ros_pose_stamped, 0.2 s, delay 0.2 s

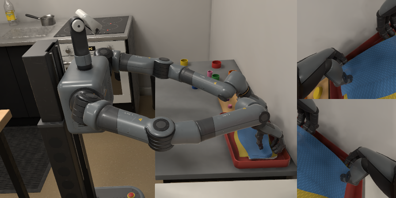R 770 -196 44, -1 0 -100, 100 -2 -1, 30, tips 17 23 123, 26 70 125, 6 70 124, -15 70 121. L 776 -20 47, -1 0 -100, -100 1 1, 31, tips 17 -23 123, 26 -70 124, 6 -70 125, -15 -70 121. Base. Camera 353 -1098 829, -4 86 -51, 100 1 -7
right_pose: {position: {x: 0.7703, y: -0.1956, z: 0.0439}, orientation: {x: -0.715, y: -0.699, z: 0.002, w: 0.005}}
right_gripper: {position: 0.0302}
right_thumb: {thumb_x: 0.0168, thumb_y: 0.0232, thumb_z: 0.1235}
right_index: {index_x: 0.0256, index_y: 0.0700, index_z: 0.1245}
right_middle: {middle_x: 0.0056, middle_y: 0.0698, middle_z: 0.1245}
right_ring: {ring_x: -0.0146, ring_y: 0.0700, ring_z: 0.1214}
left_pose: {position: {x: 0.7761, y: -0.0199, z: 0.0467}, orientation: {x: 0.704, y: -0.710, z: -0.001, w: 0.004}}
left_gripper: {position: 0.0307}
left_thumb: {thumb_x: 0.0167, thumb_y: -0.0231, thumb_z: 0.1233}
left_index: {index_x: 0.0257, index_y: -0.0703, index_z: 0.1243}
left_middle: {middle_x: 0.0056, middle_y: -0.0702, middle_z: 0.1247}
left_ring: {ring_x: -0.0147, ring_y: -0.0703, ring_z: 0.1211}
base: {forward: 0.0000, left: 0.0000, turn_left: 0.000}

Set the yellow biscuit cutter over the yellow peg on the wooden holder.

right_pose: {position: {x: 0.7701, y: -0.1951, z: 0.0704}, orientation: {x: -0.715, y: -0.699, z: 0.005, w: 0.002}}
right_gripper: {position: 0.0323}
right_thumb: {thumb_x: 0.0168, thumb_y: 0.0212, thumb_z: 0.1235}
right_index: {index_x: 0.0256, index_y: 0.0720, index_z: 0.1245}
right_middle: {middle_x: 0.0056, middle_y: 0.0718, middle_z: 0.1245}
right_ring: {ring_x: -0.0146, ring_y: 0.0720, ring_z: 0.1214}
left_pose: {position: {x: 0.7747, y: -0.0206, z: 0.0731}, orientation: {x: 0.701, y: -0.713, z: -0.004, w: 0.001}}
left_gripper: {position: 0.0328}
left_thumb: {thumb_x: 0.0167, thumb_y: -0.0211, thumb_z: 0.1233}
left_index: {index_x: 0.0257, index_y: -0.0723, index_z: 0.1243}
left_middle: {middle_x: 0.0056, middle_y: -0.0722, middle_z: 0.1247}
left_ring: {ring_x: -0.0147, ring_y: -0.0723, ring_z: 0.1211}
